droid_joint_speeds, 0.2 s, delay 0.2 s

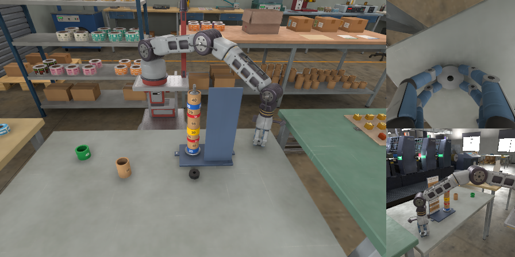R joints -46 70 50 0 61 67, 828 548 735, 0 0 -100, 93 -36 0, 30, tips 19 -23 146, 18 22 146, -18 25 146, -18 -26 146. Torso joints 349. Base. Camera 1618 167 1368, -82 6 -57, 5 100 2

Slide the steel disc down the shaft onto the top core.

[0.07, -0.40, 0.43, 0.00, -0.03, -0.25, 0.90, 0.001, -0.008, 0.005, 0.000, 0.003, 0.005, 0.000, 0.009, 0.006, 0.000, -0.011, 0.007, 0.000, 0.000, 0.000, 0.00]
